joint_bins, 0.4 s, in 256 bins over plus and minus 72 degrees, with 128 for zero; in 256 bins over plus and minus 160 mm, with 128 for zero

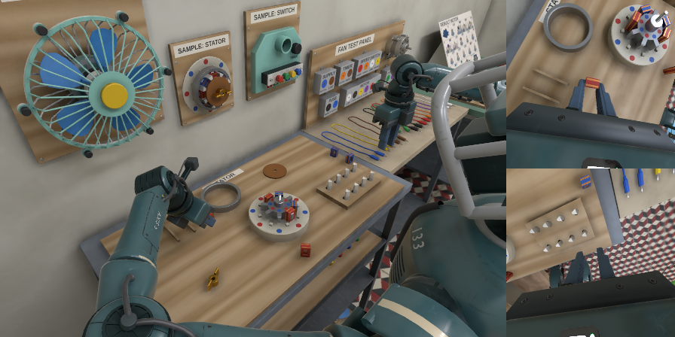R joints 133 71 -111 114 -70 102 -129, 369 -331 157, 0 0 -100, -15 -99 0, 24. L joints 109 50 -109 90 -55 62 -46, 530 181 90, 12 -52 -85, -97 -23 0, 21. Torso joints 294. Base. Camera 39 463 642, 60 -54 -59, -67 -74 -1

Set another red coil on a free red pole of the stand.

128 128 128 128 128 128 128 56 129 118 132 145 125 123 138 0 128 128 128 128
